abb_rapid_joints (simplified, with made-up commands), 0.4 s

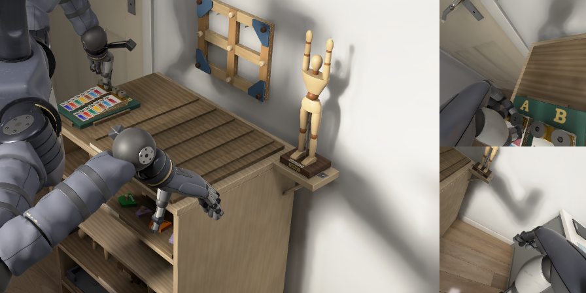R joints 107 108 -82 137 -83 74 -169, 341 -360 257, 0 0 -100, 94 34 0, 96, tips 15 -12 123, 21 106 124, 4 106 125, -13 107 122, -28 104 102. L joints -7 127 -49 126 42 -44 140, 286 581 76, 0 0 -100, -24 -97 0, 7, tips 15 -30 124, 16 -61 125, 6 -43 72, -10 -40 64, -21 -39 58. Torso joints 642. Base. Camera 126 -1454 1109, 21 82 -53, 97 -23 4
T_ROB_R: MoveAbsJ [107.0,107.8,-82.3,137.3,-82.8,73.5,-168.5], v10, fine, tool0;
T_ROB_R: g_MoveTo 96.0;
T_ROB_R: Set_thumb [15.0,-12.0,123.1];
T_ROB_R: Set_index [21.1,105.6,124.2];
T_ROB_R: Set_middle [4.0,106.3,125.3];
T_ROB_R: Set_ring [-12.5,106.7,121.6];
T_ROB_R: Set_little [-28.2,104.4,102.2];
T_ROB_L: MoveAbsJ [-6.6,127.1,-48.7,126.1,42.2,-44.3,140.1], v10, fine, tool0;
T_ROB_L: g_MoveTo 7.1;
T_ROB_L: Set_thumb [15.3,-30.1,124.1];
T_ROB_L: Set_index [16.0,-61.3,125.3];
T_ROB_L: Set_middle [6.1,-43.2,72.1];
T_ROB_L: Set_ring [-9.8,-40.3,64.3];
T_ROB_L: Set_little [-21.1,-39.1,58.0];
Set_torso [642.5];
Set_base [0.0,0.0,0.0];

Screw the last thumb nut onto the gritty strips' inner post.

T_ROB_R: MoveAbsJ [107.0,107.7,-82.3,137.2,-82.9,73.5,-168.5], v10, fine, tool0;
T_ROB_L: MoveAbsJ [10.8,126.1,-68.7,122.4,4.8,-19.5,128.5], v200, fine, tool0;
T_ROB_L: g_MoveTo 0.0;
T_ROB_L: Set_thumb [16.4,-49.7,117.3];
T_ROB_L: Set_index [18.6,-43.1,117.6];
T_ROB_L: Set_middle [6.7,-43.2,67.5];
T_ROB_L: Set_ring [-9.7,-40.2,59.5];
T_ROB_L: Set_little [-20.8,-39.1,54.4];
Set_base [0.0,-0.1,0.0];
